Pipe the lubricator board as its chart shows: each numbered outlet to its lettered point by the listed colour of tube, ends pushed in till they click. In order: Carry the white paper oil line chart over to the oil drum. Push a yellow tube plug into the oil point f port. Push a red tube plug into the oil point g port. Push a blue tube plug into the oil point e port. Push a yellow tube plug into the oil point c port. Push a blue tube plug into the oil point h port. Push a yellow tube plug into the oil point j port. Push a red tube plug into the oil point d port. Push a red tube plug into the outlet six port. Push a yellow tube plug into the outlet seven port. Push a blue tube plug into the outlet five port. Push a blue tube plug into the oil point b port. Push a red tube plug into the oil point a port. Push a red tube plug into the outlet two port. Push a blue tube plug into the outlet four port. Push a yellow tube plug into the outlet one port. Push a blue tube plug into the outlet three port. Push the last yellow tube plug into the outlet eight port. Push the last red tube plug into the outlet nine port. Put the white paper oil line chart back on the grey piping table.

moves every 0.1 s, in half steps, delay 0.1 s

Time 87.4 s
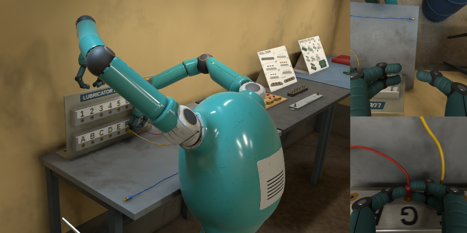C521 R465702715481597514439500421007t500488629i512511630m488512631e544616714 L429621618509599492435500424024t500522629i512480630m488480630e450580556

Rt500492501i500508501m500507500
Rt500497501i500504501m500504501
R503498498t500498500i500503500m500503500
R520488487500504500500m500502500
R543476478500512500500i500501500m500501500
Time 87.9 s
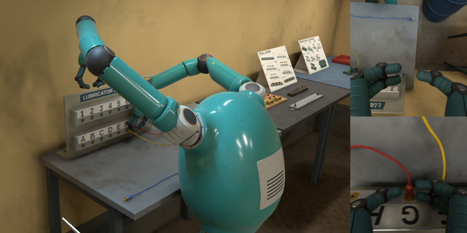C521 R465702715481597514438500421023t500480629i512519630m488519630e545614714 L429621619509599492435500424024t500522629i512480630m488480630e450580556

R572470479500530500500
R589472486499546498500
R590482500499556498500e546458508
R581494512500562497500e539468506
R573500520499562498500e533482508
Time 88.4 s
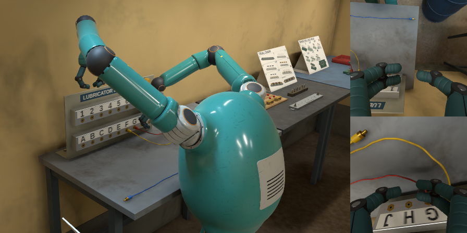C521 R484696712486597520417500444024t500479629i512520631m488520630e556605717 L429621619509599492435500424024t500522629i512480630m488480630e450580556

R568502524499562498500
R570504523499562498500
R567500522502562499500
R571504522502562499500
R573504520500562500500e539492506
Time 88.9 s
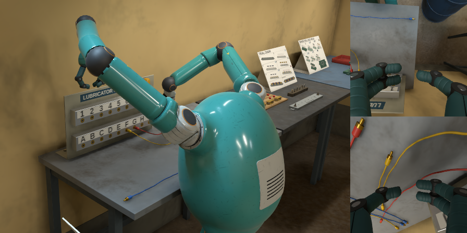C521 R503696718500597524400500500024t500479629i512520631m488520630e566601719 L429621619509599492435500424024t500522629i512480630m488480630e450580556

R573502518499562498500
R575502516499562498500
R579506516500560497500
R578504514502560499500
R580502513500562500500e571516512
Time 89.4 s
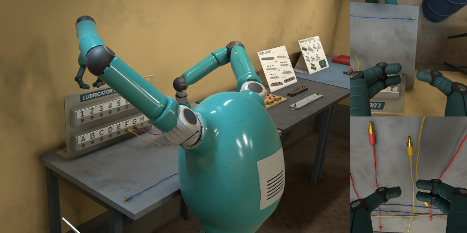C521 R524697723513597520416500555024t500479629i512520631m488520630e579601722 L429621619509599492435500424024t500522629i512480630m488480630e450580556

R581502512500560500500
R583504510499560498500
R582504509499560498500e582518499
R586504508500562497500e589524496
R590504507502562499500e590522487
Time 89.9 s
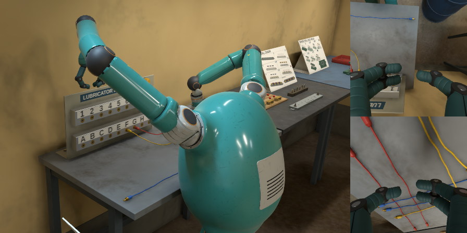C521 R550698726522597508466500594024t500479629i512520631m488520630e605606722 L429621619509599492435500424024t500522629i512480630m488480630e450580555

R589504506500560500500
R589502506500560500500
R592504503499560498500
R594504502499560498500
R597506502499562498500
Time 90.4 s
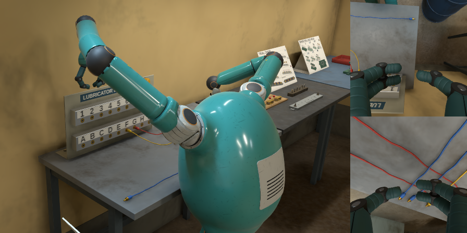C521 R575699727523597494524500597024t500479629i512520631m488520630e631612713 L429621619509599492435500424024t500522629i512480630m488480630e450580556

R596510501499560498500
R591524502502558499500
R584534502502554499500
R553524500499532498500
hold
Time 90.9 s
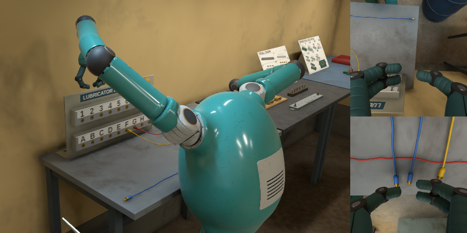C521 R598704727517597484568500574024t500479629i512520631m488520630e646616701 L429621619509599492435500424024t500522629i512480630m488480630e450580556

hold
hold
hold
hold
R492526496493514508500
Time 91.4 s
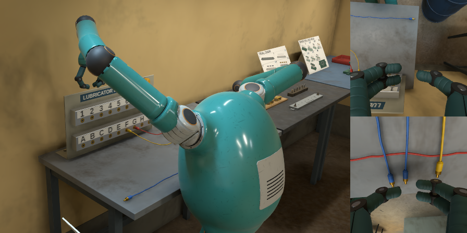C521 R600705727517597482571500571024t500479629i512520631m488520630e647616700 L429621619509599492435500424024t500522629i512480630m488480630e450580556

R485552494488524514500
R490552497490518510500e474488522
R497540500e477490520
R500528497e485496514
R498516501e493496508
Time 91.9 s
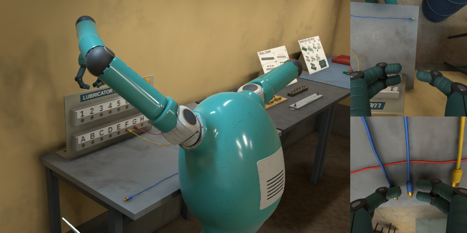C521 R598715725508596474578510562024t500479629i512520631m488520630e642615705 L429622619509599492435500424024t500522629i512480630m488480630e449580556

Re492496506
hold
Ri500502503
Ri500502504
hold
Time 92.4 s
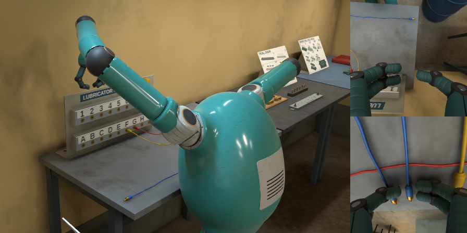C521 R598717726508597475578509561023t500479629i512519628m488520630e641614706 L429621619509599492435500424024t500522629i512480630m488480630e450580556

Ri500503505
Ri500503505
R499510498
R499512498i500504505
R500514497i500504506
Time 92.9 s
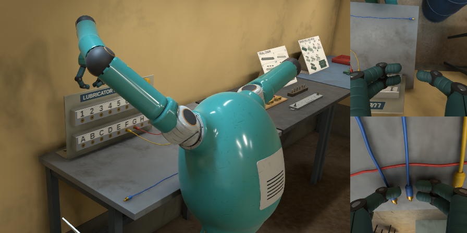C521 R598717726508597476578509561023t500479629i512519629m488520630e641614706 L429621618509599492435500424024t500522629i512480630m488480630e450580556

Ri500505506
Ri500505507
Ri500506507
R498512497t500504500i500500505m500496500
R498512494t500505500i500498503m500495500
R496512491i500497502m500495500
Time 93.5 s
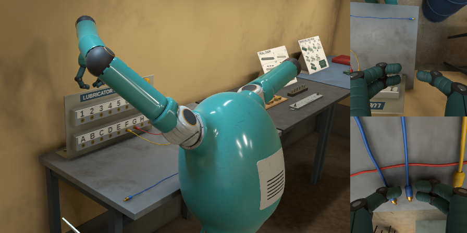C521 R598717726508597477578508561020t500481629i512518629m488518630e641614706 L429621618509599492435500424024t500522629i512480630m488480630e450580556

Rt500503500m500495500
Rt500503500i500498503m500495500
Rt500503500i500499503m500495500
Rt500503500i500499503m500495500
Rt500499500i500499504m500501500
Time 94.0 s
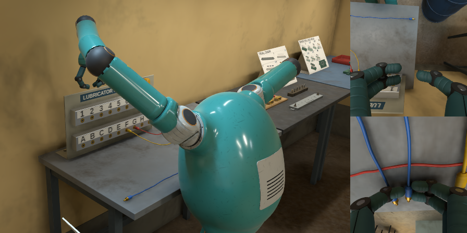C521 R598717725508597476578509562008t500486629i512512627m488511631e641614706 L429621618509599492435500424024t500522629i512480630m488480630e450580556

Rt500498500i500499504m500501500
Rt500503498i500502503m500497498
Rt500512493i500497500m500490495
Rt500518489i500492497m500485492
Rt500518488i500489496m500484491
